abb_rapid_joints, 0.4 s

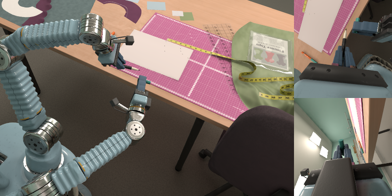R joints -49 72 23 48 75 42 -6, 318 524 842, -35 93 8, -22 1 -98, 12. L joints 10 -31 -7 97 141 -84 -9, 230 513 894, 21 38 -90, 33 -90 -30, 11. Torso joints 237. Camera 585 -57 1608, -22 54 -81, 88 46 7
T_ROB_R: MoveAbsJ [-49.4,72.2,22.5,47.9,74.8,42.2,-5.7], vmax, fine, tool0;
T_ROB_R: g_MoveTo 12.5;
T_ROB_L: MoveAbsJ [10.3,-30.6,-6.9,97.4,141.2,-84.3,-8.6], vmax, fine, tool0;
T_ROB_L: g_MoveTo 10.8;
Set_torso [237.4];

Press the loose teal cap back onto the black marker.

T_ROB_R: MoveAbsJ [-53.1,76.6,21.0,39.3,73.6,42.1,3.0], vmax, fine, tool0;
T_ROB_R: g_MoveTo 0.0;
T_ROB_L: MoveAbsJ [9.5,-32.6,-7.1,100.1,141.0,-85.3,-11.5], vmax, fine, tool0;
T_ROB_L: g_MoveTo 0.0;
